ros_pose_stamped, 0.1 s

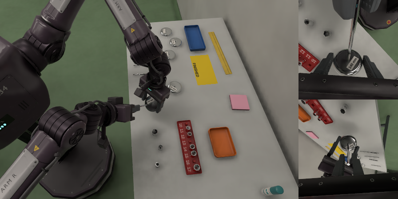R 405 260 1035, 12 71 -70, -88 -25 -40, 16. L 419 346 955, -3 -16 -99, -99 17 0, 69. Camera 632 39 1623, -30 41 -86, 82 58 -1
right_pose: {position: {x: 0.4050, y: 0.2605, z: 1.0353}, orientation: {x: -0.776, y: 0.495, z: 0.153, w: 0.358}}
right_gripper: {position: 0.0159}
left_pose: {position: {x: 0.4194, y: 0.3460, z: 0.9547}, orientation: {x: 0.641, y: -0.763, z: 0.052, w: 0.060}}
left_gripper: {position: 0.0692}

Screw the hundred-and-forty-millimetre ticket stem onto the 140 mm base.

right_pose: {position: {x: 0.4047, y: 0.2592, z: 1.0354}, orientation: {x: -0.869, y: 0.303, z: 0.066, w: 0.386}}
left_pose: {position: {x: 0.4193, y: 0.3460, z: 0.9555}, orientation: {x: 0.641, y: -0.763, z: 0.052, w: 0.060}}
left_gripper: {position: 0.0593}
